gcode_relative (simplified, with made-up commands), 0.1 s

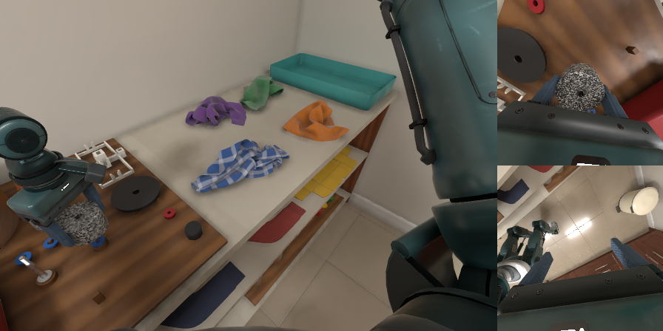R 164 -571 1192, 0 0 -100, 0 -100 0, 110. L 497 126 937, 1 -1 -100, -77 64 -1, 74. Base. Camera 105 -38 1328, 67 -34 -66, -46 -89 0

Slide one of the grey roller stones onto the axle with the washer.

T2 G91 G1 X-0.1 Y-0.7 Z-3.9 A0.0 B0.0 C0.0 S63.5
